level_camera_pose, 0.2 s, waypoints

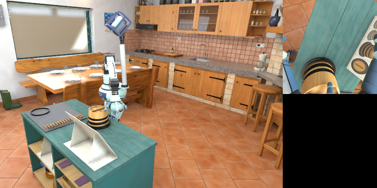R -190 724 1547, 9 96 -28, -74 -12 -66, 142, tips 0 -109 127, 95 55 129, -95 55 129. Base. Camera 897, 1 34 94, 100 -3 0
R452681637509596472426488434142t500500500i500500500m500500500 B500500500

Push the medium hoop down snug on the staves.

R452689637510595471425488434142
